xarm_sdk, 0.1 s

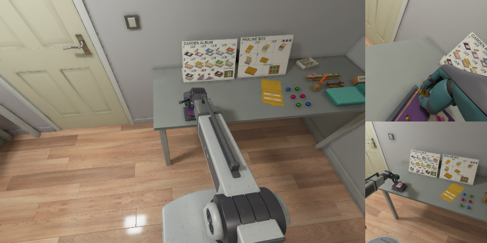R 709 46 59, -1 0 -100, 99 15 -1, 13, tips 16 33 121, 24 60 122, 6 61 123, -8 28 65, -17 31 56. Base. Camera 26 163 864, 57 -7 -82, -12 -99 0
arm.set_servo_cartesian([708.8, 46.4, 59.0, -179.6, -0.2, 98.6])
arm.set_gripper_position(114)
arm.move_thumb(16.1, 33.1, 121.4)
arm.move_index(23.9, 60.3, 122.4)
arm.move_middle(6.5, 61.0, 122.7)
arm.move_ring(-8.2, 28.1, 64.9)
arm.move_little(-16.9, 30.9, 56.3)
base.move(0.0, 0.0, 0.0)

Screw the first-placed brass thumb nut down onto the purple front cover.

arm.set_servo_cartesian([709.4, 45.9, 59.0, -180.1, 0.4, 74.1])
arm.set_gripper_position(4)
arm.move_thumb(16.3, 44.3, 117.4)
arm.move_index(22.8, 55.6, 121.5)
arm.move_middle(5.7, 53.1, 119.1)
arm.move_ring(-8.4, 28.2, 63.6)
arm.move_little(-16.5, 30.9, 56.8)
base.move(0.1, -0.1, 0.0)
